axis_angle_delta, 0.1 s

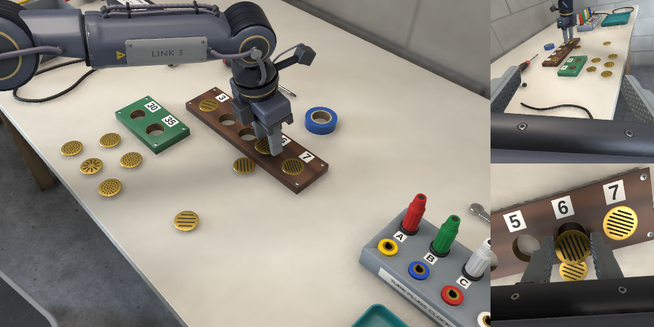R 599 -555 845, 16 -7 -98, -38 -92 0, 39. L 422 88 1004, 20 -98 -7, -94 -17 -30, 110. Camera 106 -879 1398, 55 42 -72, 59 -81 -2

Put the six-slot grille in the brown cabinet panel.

right position: 0.7 -0.3 -0.9; rotation: 0.34 0.94 0.02 1.1; gripper: 3.0
left position: 0.0 0.0 0.0; rotation: -0.46 -0.82 -0.34 0.1
